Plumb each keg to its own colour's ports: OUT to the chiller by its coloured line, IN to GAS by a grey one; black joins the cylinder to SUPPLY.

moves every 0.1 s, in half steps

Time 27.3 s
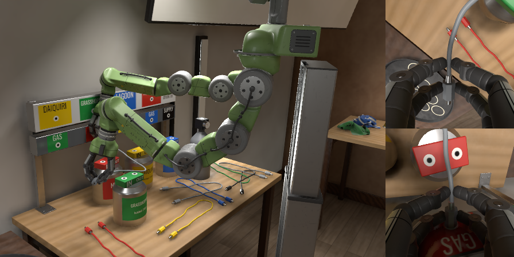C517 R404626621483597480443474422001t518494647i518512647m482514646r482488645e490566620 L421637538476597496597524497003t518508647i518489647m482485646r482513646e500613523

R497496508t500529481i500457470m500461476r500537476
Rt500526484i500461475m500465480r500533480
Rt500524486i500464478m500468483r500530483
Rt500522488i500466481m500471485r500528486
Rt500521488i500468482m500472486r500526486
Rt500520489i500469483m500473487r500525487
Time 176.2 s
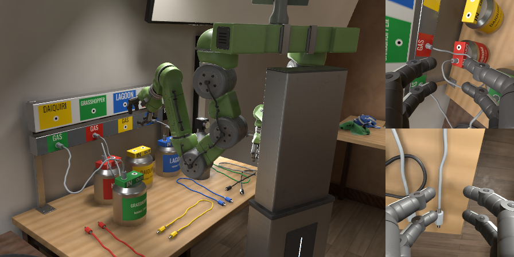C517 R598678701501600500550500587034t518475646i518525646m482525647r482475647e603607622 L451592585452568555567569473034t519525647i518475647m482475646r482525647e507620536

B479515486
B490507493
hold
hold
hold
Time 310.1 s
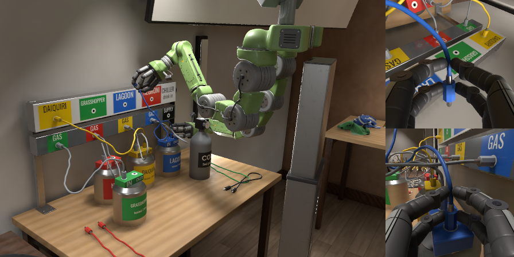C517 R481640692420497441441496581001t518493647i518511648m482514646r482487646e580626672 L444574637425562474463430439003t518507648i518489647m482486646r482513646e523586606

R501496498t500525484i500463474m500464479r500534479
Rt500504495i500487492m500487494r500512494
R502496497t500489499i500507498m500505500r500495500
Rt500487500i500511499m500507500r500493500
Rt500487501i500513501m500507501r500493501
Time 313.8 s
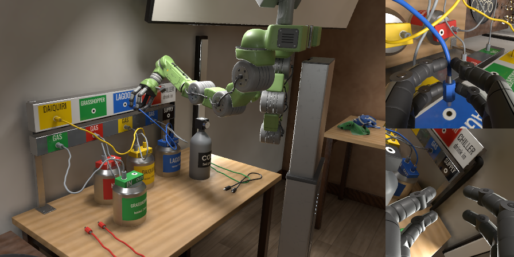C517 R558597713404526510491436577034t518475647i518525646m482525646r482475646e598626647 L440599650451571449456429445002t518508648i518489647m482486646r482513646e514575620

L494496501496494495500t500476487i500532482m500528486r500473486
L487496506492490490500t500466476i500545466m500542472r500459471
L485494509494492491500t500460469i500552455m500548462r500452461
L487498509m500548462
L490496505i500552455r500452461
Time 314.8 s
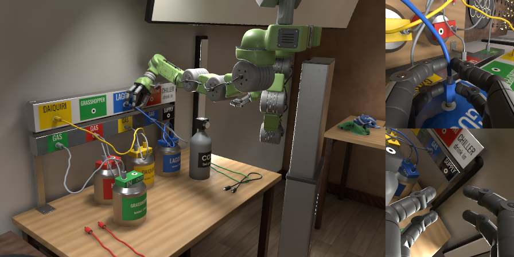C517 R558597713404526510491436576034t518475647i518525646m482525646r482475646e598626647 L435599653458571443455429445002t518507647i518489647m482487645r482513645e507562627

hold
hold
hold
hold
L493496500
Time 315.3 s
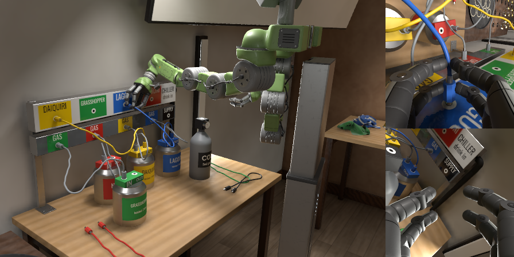C517 R558597713404526510491436576034t518475647i518525646m482525646r482475646e598626647 L435599654458571444455430445002t518507647i518489647m482487645r482513645e506561627

L489496507
L487496509
L489494507
L486494508
hold
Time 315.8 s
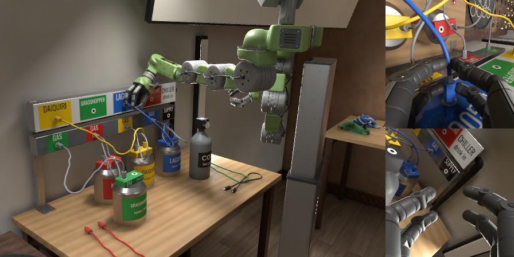C517 R558597712404526510491436576034t518475647i518525646m482525646r482475646e598626647 L434599655458571443455430445002t518507647i518489647m482487645r482513645e505554629

hold
L489496507
hold
hold
hold
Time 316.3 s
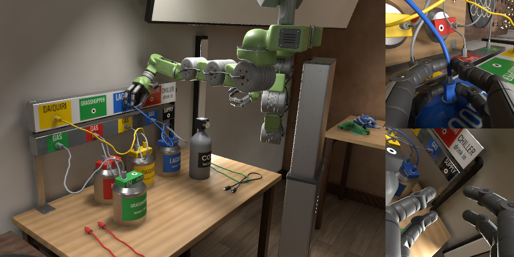C517 R558597713404526510491436576034t518475647i518525646m482525646r482475646e598626647 L433599656458571443455430445002t518507647i518489647m482487645r482513645e504552629

L494498501e500510500
Re500502500 L496496500t500464475i500548463m500543469r500457469e502520497
Lt500469480i500542471m500537477r500463476e501518498
L494496501501502503500t500472483i500538476m500533481r500467481
Lt500474485i500535479m500530484r500469483
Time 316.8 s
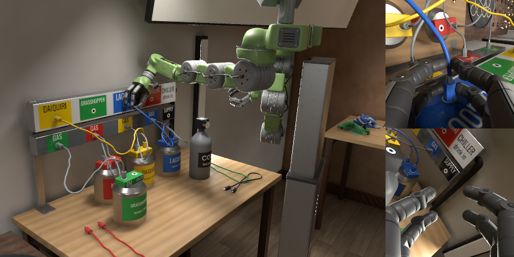C517 R558597713404526510491436576034t518475647i518525646m482525646r482475646e598626647 L433599656458571443455429446002t518507647i518489647m482486646r482513646e505555629

Lt500476486i500533481m500528485r500472485
L496496500t500478488i500531483m500526487r500474487
L499496497i500530485m500525488r500475488
Re500502500 L503496495t500479489i500529485m500524488r500476488e506518494
L504496493t500487492i500520490m500517492r500483492
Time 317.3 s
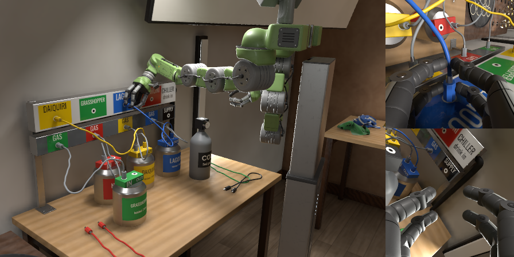C517 R558597713404526510491436577034t518475647i518525646m482525646r482475646e598626648 L433598656457571444455429446002t518507648i518489647m482486646r482514646e506558629

Lt500501497i500504497m500504498r500496498
Lt500511499i500491499m500495500r500506500
Lt500512499i500489500m500494500r500507500
Lt500511501i500488501m500494501r500507501
Lt500504501i500495501r500503501
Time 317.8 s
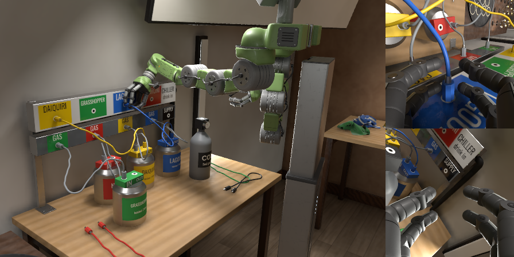C517 R558597713404526510491436576034t518475647i518525646m482525646r482475646e598626647 L433598655457571444455429446024t518520646i518480646m482480646r482520646e506559628

Lm500499500
Lt500499500i500501500r500499500
hold
hold
hold
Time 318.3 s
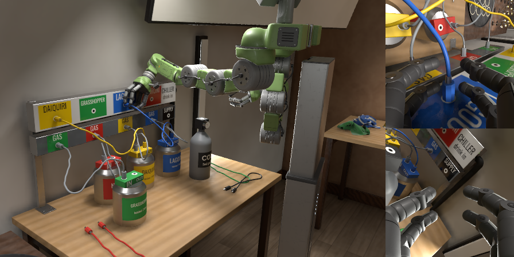C517 R558597713404526510491436577034t518475647i518525646m482525646r482475646e598626647 L433598655457571444455429446026t518520647i518479647m482479646r482521647e506559628

hold
hold
hold
L503498495
L507494497t500505500i500496500m500496501r500504500
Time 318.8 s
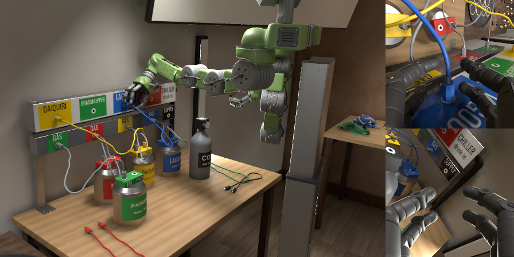C517 R558597713404526510491436576034t518475647i518525646m482525646r482475646e598626647 L434598655457571444455429446026t518520647i518479647m482479646r482521647e506559628

L512486503
L525472509m500496500
L544458513
L550460508501500503500
L540472492501502510500
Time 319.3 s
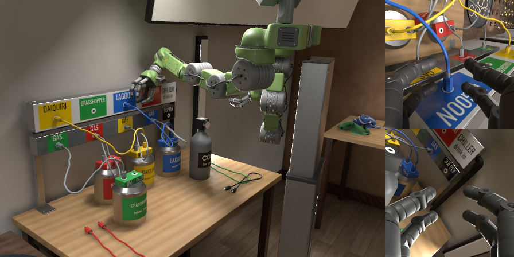C517 R558597713404526510491436577034t518475647i518525646m482525646r482475646e598626647 L442590659455570444456429445034t518525647i518475647m482475647r482524647e511557629

Re500502500 L520486472503504521500e534548469
L494494454508506533500
L481490436509506541500
L483484418509506546500
L490474406508504548500
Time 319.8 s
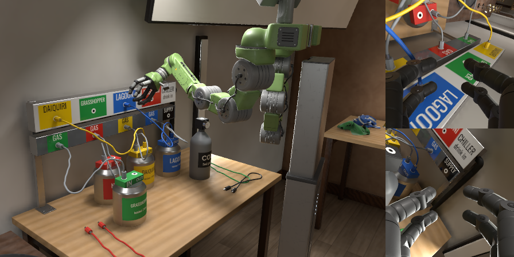C517 R557597713404526510491436576034t518475647i518525646m482525646r482475646e598626648 L440587644431555453477422442034t518525647i518475647m482475647r482524647e520579615

L500466398508502548500
L506462393507500542500
L505464390505498536500
L501470390504496531500
L496482386506494525500
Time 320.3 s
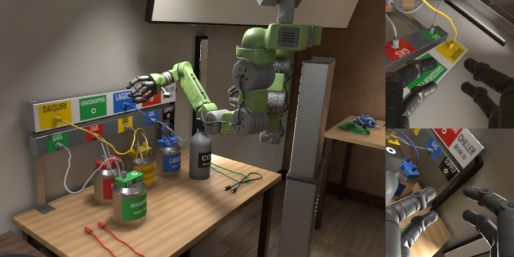C517 R558597713404526510491436576034t518475647i518525646m482525646r482475646e598626648 L440577616416532456504423437034t518525647i518475647m482475647r482525647e530600595

L501490385515490517500
L512496387527488510500
L527496389537488505500
L541494393548488502500
L549492408553492502500
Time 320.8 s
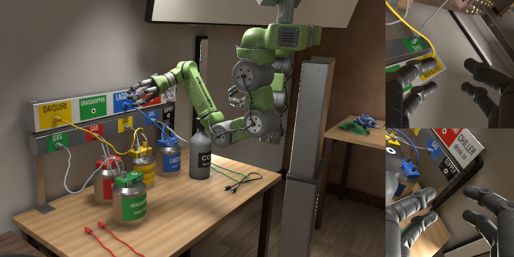C517 R558597713404526510491436576034t518475647i518525646m482525646r482475646e598626648 L446576587418540460515447416034t518525647i518475647m482475647r482524647e537607578

L549492429548496502500
L540492452539498501500
L527494472528500501500
L515496488513500501500
L507498497504500500500
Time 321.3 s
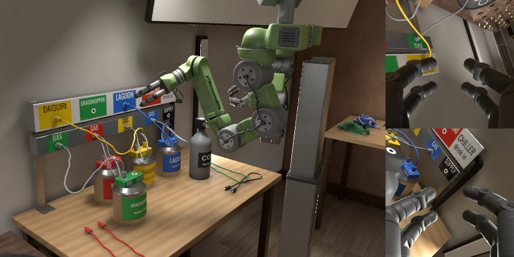C517 R558597713404526510491436576034t518475647i518525646m482525646r482475646e598626648 L454575579417548472516471406034t518525647i518475647m482475647r482524647e541609571

hold
hold
hold
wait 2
L498500499
hold
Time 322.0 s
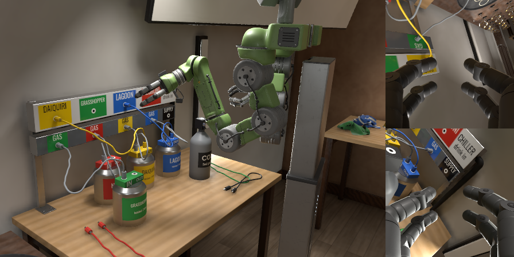C517 R558597713404526510491436576034t518475647i518525646m482525646r482475646e598626648 L454575579417548472516471405034t518525647i518475647m482475647r482524647e541608571

hold
L501500498
hold
hold
B500505500
B499513500
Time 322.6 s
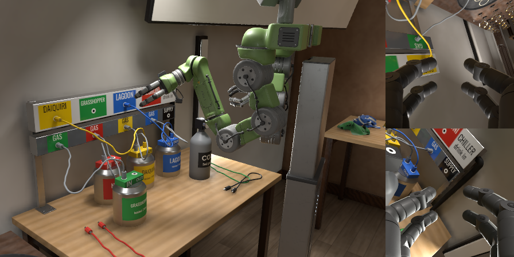C517 R558597713404526510491436577034t518475647i518525646m482525646r482475646e598626647 L454575579417548472516471406034t518525647i518475647m482475647r482524647e541609570

B499523500
B499532500
B499540500
L497502489 B498547500
B498554501
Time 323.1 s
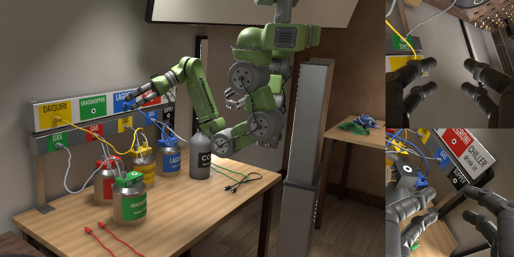C517 R550597696404526510491436576034t518475647i518525646m482525646r482475646e590626630 L446575562417548472516471406034t518525647i518475647m482475647r482524647e534609554

B498559501
B498562500
B497564500
B497565500
B498564500
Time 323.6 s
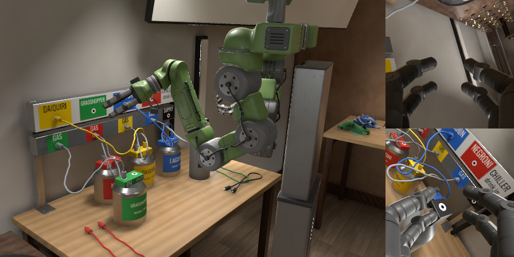C517 R536597665404526510491436576034t518475647i518525646m482525646r482475646e577626600 L433575531417548471516471406034t518525647i518475647m482475647r482524647e520609523

B498562500
B498559500
B498554500
B498548500
B498540501
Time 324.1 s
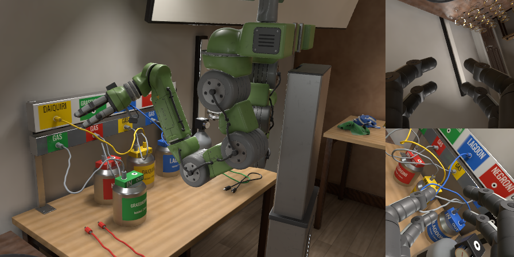C517 R523597637404526510491436576034t518475647i518525646m482525646r482475646e564626572 L420576503417548472516472405034t518525647i518475647m482475647r482524647e507609496

B499533501
B500524500
B500515499
hold
hold
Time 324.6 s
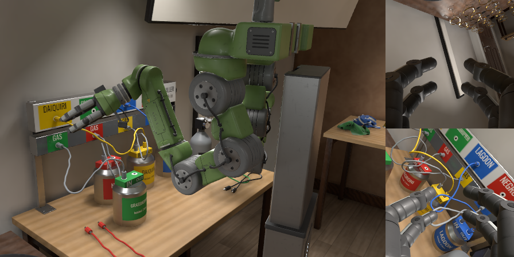C517 R518597626404526510491436576034t518475647i518525646m482525646r482475646e559626562 L415576492417548472516472405034t518525647i518475647m482475647r482524647e503609485

hold
hold
hold
hold
hold
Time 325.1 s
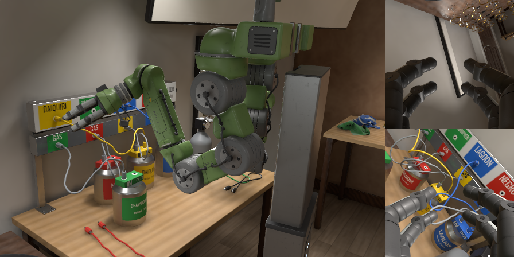C517 R519597628404526510491436576034t518475647i518525646m482525646r482475646e560626562 L416575494417548472516471406034t518525647i518475647m482475647r482524647e503609486

hold
hold
hold
R494506499499498497500 L500508504499502497500
R481516493499494494500 L496524510498506492500
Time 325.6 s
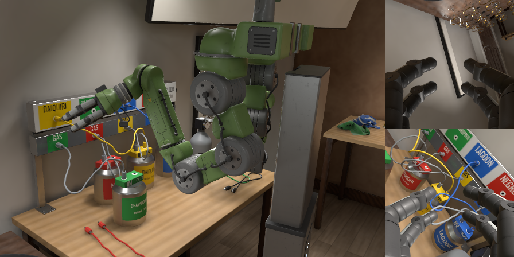C517 R518598627404527509490436577034t518475647i518525646m482525646r482475646e559626562 L415576494417548472515471405034t518525647i518475647m482475647r482524647e503609485

R461530487500488488500 L492546516495514485500
R445544482499484483500 L490566527492520479500
R434558473500478477500 L490586534491524473500
R428566464503474473500 L494596536491528469500
R429570455505472473500 L502604534492528467500
